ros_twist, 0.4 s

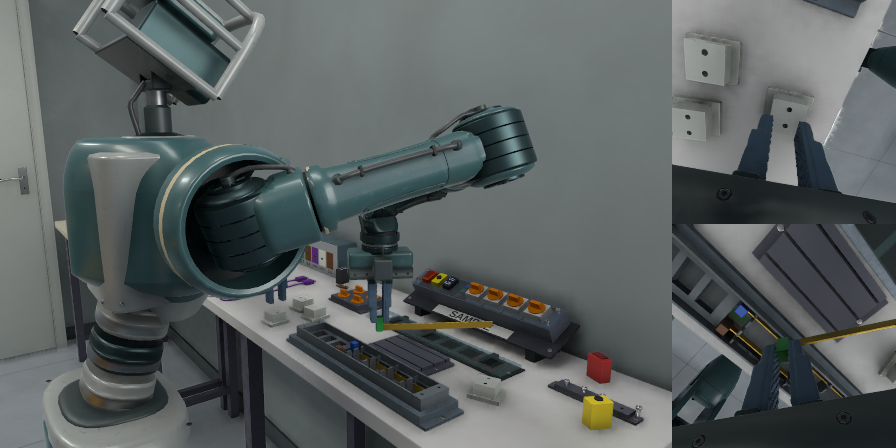R 372 -87 952, 0 0 -100, 85 -52 0, 11. L 331 226 911, 1 0 -100, -100 -6 -1, 22. Base. Camera -203 -780 1288, 56 81 -18, 82 -57 -1

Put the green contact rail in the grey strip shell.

right_twist: {linear: {x: -0.023, y: 0.030, z: 0.000}, angular: {x: 0.00, y: 0.00, z: -0.70}}
right_gripper: {position: 0.000}
left_twist: {linear: {x: 0.000, y: 0.000, z: 0.000}, angular: {x: 0.00, y: 0.00, z: 0.00}}
left_gripper: {position: 0.022}
cmd_vel: {linear: {x: 0.000, y: 0.000}, angular: {z: 0.000}}
